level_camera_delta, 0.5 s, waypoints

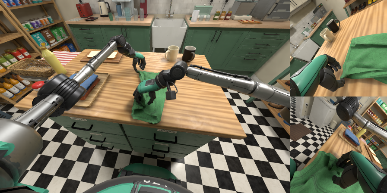R -11 376 291, -10 100 1, -98 -10 19, 34, tips 15 22 124, 21 71 125, 4 72 125, -13 72 122, -28 73 109. L -44 376 569, 1 100 0, -80 1 -60, 32, tips 15 -23 124, 21 -71 125, 4 -70 125, -12 -71 121, -28 -73 110. Base. Head 9 43. Camera 1307, -1 76 65, 100 2 0

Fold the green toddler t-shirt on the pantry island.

R522466495498500489499t500500500i500501500m500500500r500500500l500500500 L496456483500520500499t500500500i500499499m500500500r500500500l500500500 B500500500
